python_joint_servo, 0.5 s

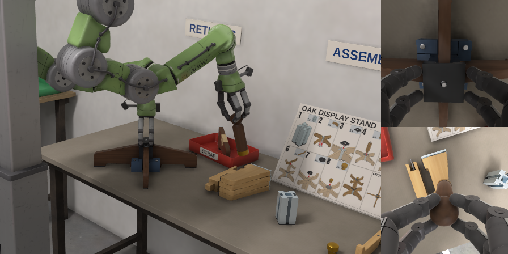R joints 16 -23 79 61 131 127 -135, 509 -335 283, 23 -14 -96, -31 -95 6, 11, tips 19 -12 145, 18 14 145, -18 16 146, -18 -17 146. L joints -22 -5 48 53 141 116 26, 489 36 114, 1 0 -100, 73 69 1, 57, tips 19 36 147, 18 -38 147, -18 -37 147, -18 36 147. Torso joints 833. Base. Camera -797 -1185 758, 74 59 -32, 63 -77 5
right.servo_j([0.271, -0.401, 1.375, 1.069, 2.278, 2.221, -2.351])
right.gripper.move(0.011)
right.move_thumb(0.019, -0.012, 0.145)
right.move_index(0.018, 0.014, 0.145)
right.move_middle(-0.018, 0.016, 0.146)
right.move_ring(-0.018, -0.017, 0.146)
left.servo_j([-0.378, -0.082, 0.834, 0.917, 2.459, 2.033, 0.455])
left.gripper.move(0.057)
left.move_thumb(0.019, 0.036, 0.147)
left.move_index(0.018, -0.038, 0.147)
left.move_middle(-0.018, -0.037, 0.147)
left.move_ring(-0.018, 0.036, 0.147)
torso.move(0.833)
base.move(0.000, 0.000, 0.000)

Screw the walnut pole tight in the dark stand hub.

right.servo_j([-0.088, -0.431, 1.478, 0.958, 2.142, 2.383, -2.459])
right.gripper.move(0.000)
right.move_thumb(0.018, -0.002, 0.140)
right.move_index(0.018, -0.005, 0.136)
right.move_middle(-0.018, -0.006, 0.136)
right.move_ring(-0.018, 0.007, 0.135)
left.servo_j([-0.188, -0.324, 1.098, 1.090, 2.307, 2.211, 0.148])
left.gripper.move(0.070)
left.move_thumb(0.019, 0.043, 0.147)
left.move_index(0.018, -0.044, 0.147)
left.move_middle(-0.018, -0.044, 0.147)
left.move_ring(-0.018, 0.043, 0.147)
